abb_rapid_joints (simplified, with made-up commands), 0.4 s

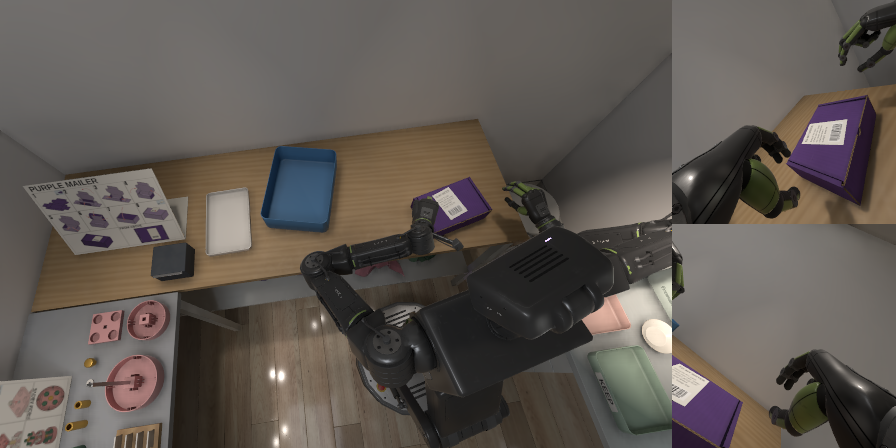R joints 22 99 -87 122 -86 -67 157, 363 -402 164, 82 8 -57, 57 6 82, 30, tips 15 24 124, 24 69 126, 7 69 125, -10 40 66, -21 39 60. L joints 60 17 -84 121 14 -74 63, 392 -109 160, 25 -20 -95, -74 60 -32, 42, tips 15 -18 124, 24 -75 126, 5 -75 126, -10 -41 65, -22 -39 59. Torso joints 459. Base. Camera 47 309 1130, 40 -12 -91, -35 -94 -3
T_ROB_R: MoveAbsJ [21.7,98.6,-86.9,121.8,-86.2,-67.2,157.4], v10, fine, tool0;
T_ROB_R: g_MoveTo 30.4;
T_ROB_R: Set_thumb [15.1,24.0,124.5];
T_ROB_R: Set_index [23.7,69.4,125.6];
T_ROB_R: Set_middle [6.6,69.3,125.2];
T_ROB_R: Set_ring [-10.0,40.1,65.9];
T_ROB_R: Set_little [-21.5,38.9,59.8];
T_ROB_L: MoveAbsJ [59.7,17.0,-84.2,121.2,14.5,-73.6,63.2], v10, fine, tool0;
T_ROB_L: g_MoveTo 42.3;
T_ROB_L: Set_thumb [14.5,-17.9,123.5];
T_ROB_L: Set_index [24.1,-75.1,125.6];
T_ROB_L: Set_middle [5.4,-75.1,125.9];
T_ROB_L: Set_ring [-10.0,-40.6,65.2];
T_ROB_L: Set_little [-21.6,-39.1,59.3];
Set_torso [458.9];
Set_base [0.0,0.0,0.0];

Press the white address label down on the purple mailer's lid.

T_ROB_R: MoveAbsJ [21.6,98.6,-87.0,121.8,-86.2,-67.2,157.3], v10, fine, tool0;
T_ROB_R: g_MoveTo 30.1;
T_ROB_R: Set_thumb [15.1,23.7,124.4];
T_ROB_R: Set_index [23.3,70.0,125.5];
T_ROB_R: Set_ring [-10.1,40.4,65.6];
T_ROB_R: Set_little [-20.9,38.9,59.1];
T_ROB_L: MoveAbsJ [59.9,17.1,-84.1,121.4,15.1,-73.9,63.0], v10, fine, tool0;
T_ROB_L: g_MoveTo 40.1;
T_ROB_L: Set_thumb [14.9,-18.7,124.3];
T_ROB_L: Set_index [24.1,-74.1,125.6];
T_ROB_L: Set_middle [6.4,-74.2,124.9];
T_ROB_L: Set_ring [-10.0,-40.6,66.4];
T_ROB_L: Set_little [-21.3,-39.1,59.3];
